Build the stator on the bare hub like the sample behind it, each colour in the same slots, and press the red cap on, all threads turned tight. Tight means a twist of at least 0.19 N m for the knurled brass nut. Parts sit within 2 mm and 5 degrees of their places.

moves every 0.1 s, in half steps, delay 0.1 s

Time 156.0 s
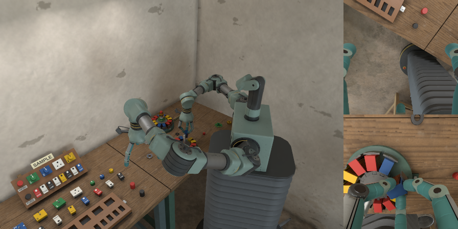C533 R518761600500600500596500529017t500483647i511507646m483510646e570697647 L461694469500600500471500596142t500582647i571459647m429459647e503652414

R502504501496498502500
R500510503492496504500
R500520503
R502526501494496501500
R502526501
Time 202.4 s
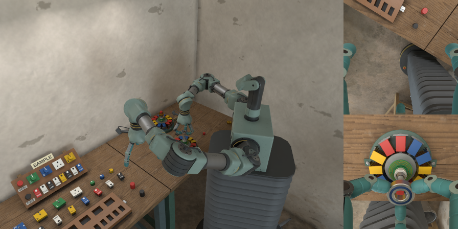C533 R514754583500600500595500530035t500475632i522513632m478512632e554692640 L461694469500600500471500596142t500582647i571459647m429459647e503652414

R501516498
R501530498
R501540498
R503544500
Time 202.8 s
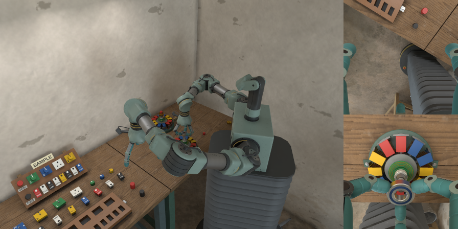C533 R514757583500600500595500530035t500475632i522513632m478512632e554693640 L461694469500600500471500596142t500582647i571459647m429459647e503652414

R503542500
R503534500
R503524500
R501514498
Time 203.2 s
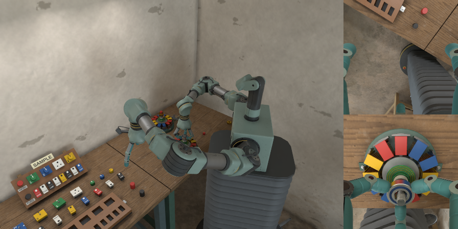C533 R514763583501600500595499530035t500475632i522513632m478512632e554697640 L461694469500600500471500596142t500582647i571459647m429459647e503652414

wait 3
Rt500502499i496498498m505498498
Rt500500501i499500500m501500500
Rt500498500i501501500m499501500
Rt500497500i502501500m498501500
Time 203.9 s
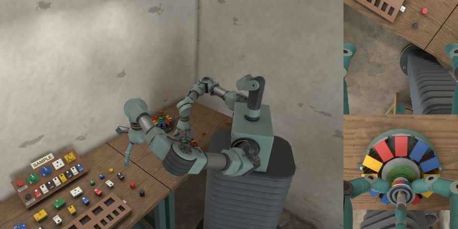C533 R514764583500600500595500530036t500474632i523513632m477513632e554698640 L461694469500600500471500596142t500582647i571459647m429459647e503652414

Rt500496500i503501500m497501500
Rt500497500i503501500m497501500
Rt500498500i502501500
Rm498501500
R503492500t500499500i501501500
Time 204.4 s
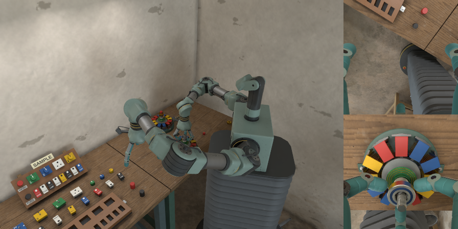C533 R514765583500600500595500530044t500470632i526515632m474515632e554698640 L461694469500600500471500596142t500582647i571459647m429459647e503652414

R503482500t500499501i501501501
R503474500
R503472500
R503476500
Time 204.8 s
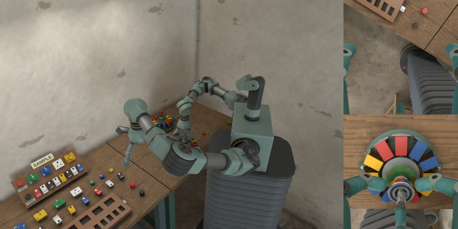C533 R514763583500600500595500530047t500469633i527516633m473515632e554697640 L461694469500600500471500596142t500582647i571459647m429459647e503652414

hold
hold
hold
Rt500507500i493495500m507496501
Rt500511500i490494500m510494501
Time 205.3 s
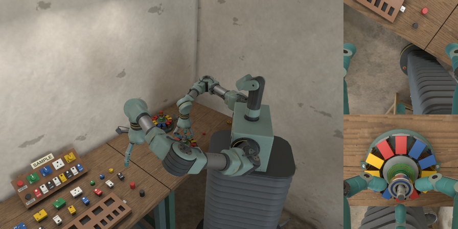C533 R514760583500600500595500530047t500469633i527516633m473515632e554696640 L461694469500600500471500596142t500582647i571459647m429459647e503652414

Rt500512500i490494500m510494500
Rt500507496i491495494m509495494
Rt500500499i497499500m503499500
Rt500501501i499500501m501500501
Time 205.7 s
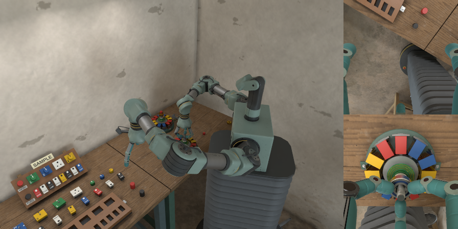C533 R514760583500600500595500530021t500481632i516509632m484509632e554696640 L461694469500600500471500596142t500582647i571459647m429459647e503652414

Rt500499502i501501502m499501502
Rt500511494i485491489m516491489
R501500498t500501500i499499500m501499500
R501506498i504502503m496502503
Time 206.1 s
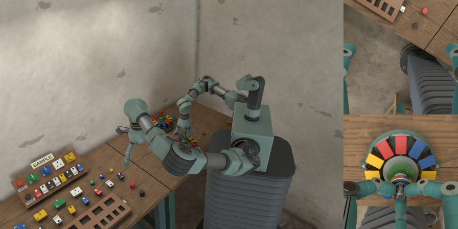C533 R514761583501600500595499530009t500486629i510506629m490506629e554696640 L461694469500600500471500596142t500582647i571459647m429459647e503652414

R501512498i506504504m494504504
R501518498
R503520500i501501500m499501500
R503524500i501500501
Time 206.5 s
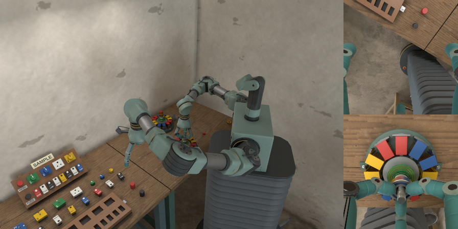C533 R514762582500600500595500530019t500483632i515509632m485509632e554697640 L461694469500600500471500596142t500582647i571459647m429459647e503652414

R503528500t500499501m499500501
R503530500500498500500i501500502
R503534500i501500501
R503538500t500504499i495497498m505496498
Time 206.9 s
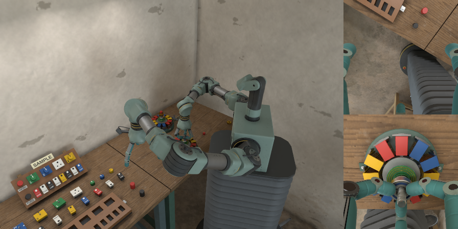C533 R514763582499600500595500530019t500483631i515509631m485509631e554698640 L462694469500600501471500596142t500582647i571459647m429459647e503652414

R504538501t500508496i490494494m510493494
R504534501t500511494i486491491m514491490
Rt500506498i489493495m510494495
Rt500503500i491495497m508496497
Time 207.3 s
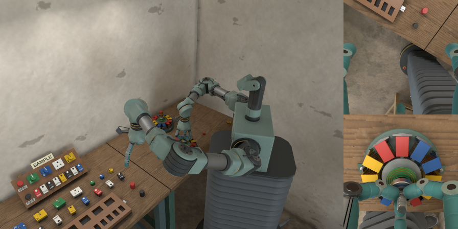C533 R514765582499600500595501531008t500489626i512506626m489506626e554699640 L462694469500600501471500596142t500582647i571459647m429459647e503652414

Rt500502501i492496499m506497499
Rt500500502i494497500m505498500
Rt500499503i495498501m503499501
R503518502t500500501i498499500m502499500
R503504502t500501500i499500500m501500500
R503492502t500498500i501501500m499501500
R504480501t500497501i502501501m498501501
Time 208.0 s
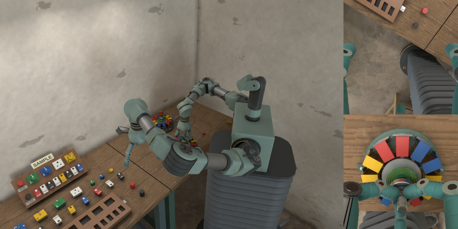C533 R514766582500600500595500531009t500489626i512507626m489506626e554699640 L461694469500600500471500596142t500582647i571459647m429459647e503652414

R504466501t500498501
R504450498t500498500i502501500m498501500
R503426500t500488504i509505503m490506503
R503396502t500486505i509506504m489506504
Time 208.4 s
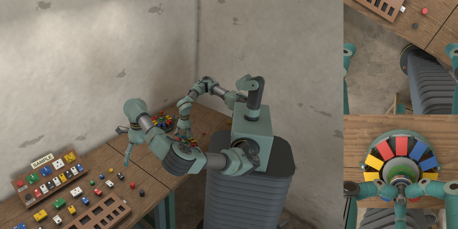C533 R514761583500600500595500531015t500486627i514508627m486507627e554697640 L461694469500600500471500596142t500582647i571459647m429459647e503652414

R495390526t500489504i508505504m491506504
R485410566t500494502i505503503m495503503
R477464605i503502502
R471530628
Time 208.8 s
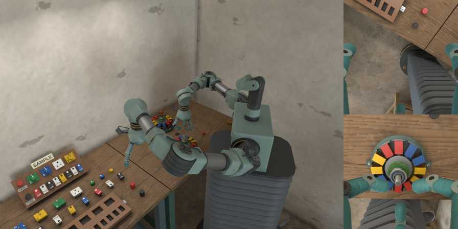C533 R513746587500600500595500531039t500472632i524514631m476514632e556689641 L461694469500600501471500596142t500582647i571459647m429459647e503652414

R470584637m499501501
R471616636
R473626627
R476620612
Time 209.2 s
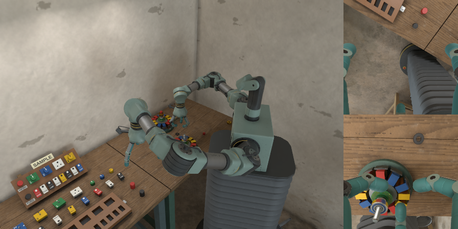C533 R508758608500600499595500531042t500471632i525514632m475514633e566692646 L461694469500600500471500596142t500582647i571459647m429459647e503652414

R479608594
R484592575
R489574554
R495556534
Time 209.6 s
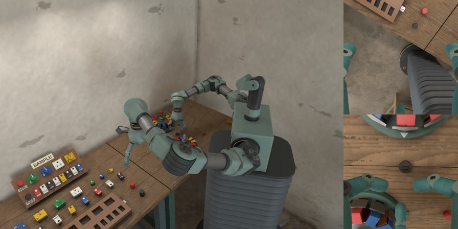C533 R504774623500600500595500531042t500471632i525514632m475515633e569699647 L461694469500600500471500596142t500582647i571459647m429459647e503652414

R497536518
hold
hold
hold
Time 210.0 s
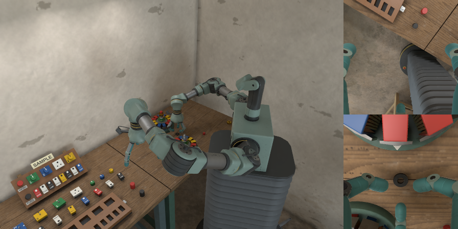C533 R503781626500600500595500531042t500471632i525514632m475515633e568703646 L461694469500600500471500596142t500582647i571459647m429459647e503652414

hold
R501510498t500503501i498499501m502499500
R501520498t500503500i498499500m503498499
R501536498t500502500i498499500m502499500
R501542498t500501499i498499499m502499499
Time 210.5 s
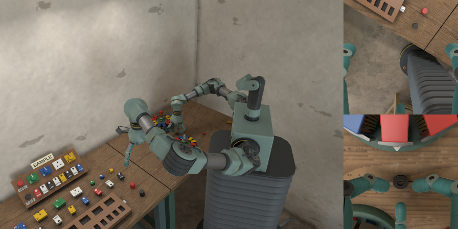C533 R503783626500600500595500531037t500474633i523514632m477513632e568703646 L461694469500600500471500596142t500582647i571459647m429459647e503652414

R502540497t500499500i500500501m500500501
R502530497t500500501
R501518498
hold
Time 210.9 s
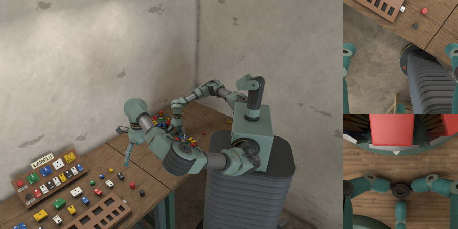C533 R503789626500600500595500531037t500474633i523513633m477513633e567706645 L461694469500600500471500596142t500582647i571459647m429459647e503652414

hold
Rt500504500i496497500m504498500
Rt500505500i495497500m505497500
hold
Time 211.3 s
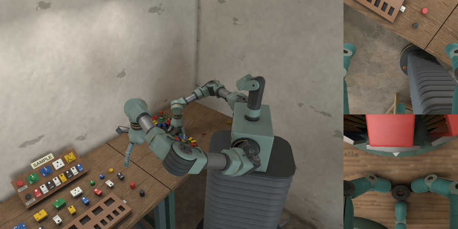C533 R503789626500600500595500531033t500476633i521512633m479512633e567707645 L461694469500600500471500596142t500582647i571459647m429459647e503652414

Rt500503500i495497500m504497500
Rt500503500i496497500m504497500
Rt500503500i500499500m501500500
Rt500500498i498499498m503499498
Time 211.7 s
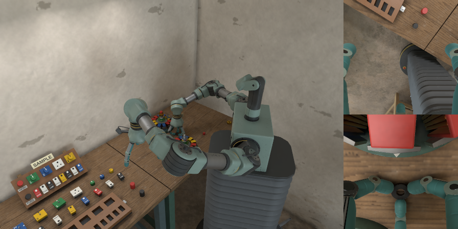C533 R503789626500600500595500531024t500480633i517510633m482510633e567707645 L461694469500600500471500596142t500582647i571459647m429459647e503652414

Rt500501498i495497497m505498497
Ri495497497
Rt500502499m504498498
Ri496498498
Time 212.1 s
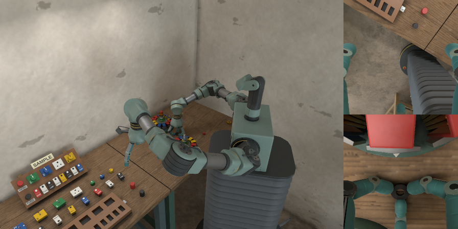C533 R503790626500600500595500531024t500479632i517509632m483510632e567707645 L461694469500600500471500596142t500582647i571459647m429459647e503652414

hold
hold
R504482498
R506462492
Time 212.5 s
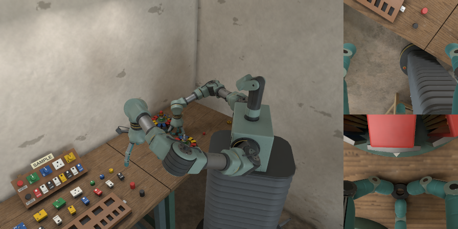C533 R503789626500600500595500531023t500479632i517509632m483510632e567707645 L461694469500600500471500596142t500582647i571459647m429459647e503652414

R510430470
R515402444m502498499
R524382408
R530374383i498498499
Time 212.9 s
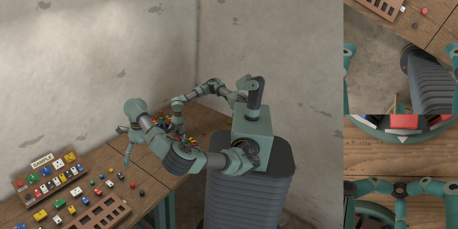C533 R504780621500600500595500531022t500479632i516509632m484509632e568704646 L461694469500600500471500596142t500582647i571459647m429459647e503652414

R536374365
R537380360e454450485
R538392366e447454480
R535408376e441460476
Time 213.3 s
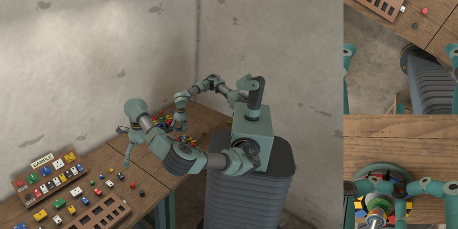C533 R509761602499600500595501531022t500479632i516509632m484509632e565696645 L461694469500600500471500596142t500582647i571459647m429459647e503652414

R530434393e442474474
R526462412e448486476
R517490440e462496481
R511508466e474506485
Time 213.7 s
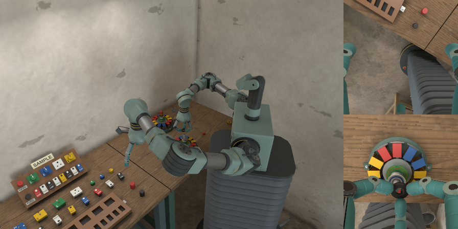C533 R514751585500600500595500531022t500479632i516509632m484509632e557691642 L461694469500600500471500596142t500582647i571459647m429459647e503651414

R506514485
R504510495
hold
hold
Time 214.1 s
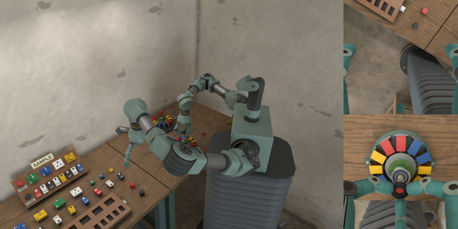C533 R514753583500600500595500531022t500479632i516509632m484509632e554692640 L461694469500600500471500596142t500582647i571459647m429459647e503652414

hold
R503506500m502497498
R504512501
R504518501
R503516502
